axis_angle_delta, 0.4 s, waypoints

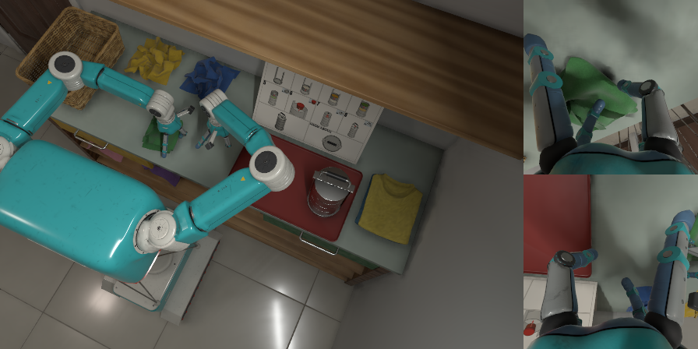R 429 -225 129, 1 0 -100, 65 76 0, 52, tips 0 -33 123, 92 0 112, 0 33 123, -96 0 109. L 403 -28 32, -1 0 -100, 12 -99 0, 30, tips 0 22 123, 94 0 111, 0 -22 123, -95 0 110. Base. Camera -44 -583 1330, 31 14 -94, 40 -92 0

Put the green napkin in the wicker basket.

right position: 0.0 0.0 0.0; gripper: 5.2; thumb: 0.0 0.0 0.0; index: 0.4 0.0 -0.4; middle: 0.0 0.0 0.0; ring: 0.0 0.0 0.0
left position: -0.1 0.4 -1.9; rotation: 0.43 -0.90 -0.05 0.4; gripper: 3.0; thumb: 0.0 0.0 0.0; index: 0.3 0.0 -0.3; middle: 0.0 -0.1 0.0; ring: -0.2 0.0 -0.2
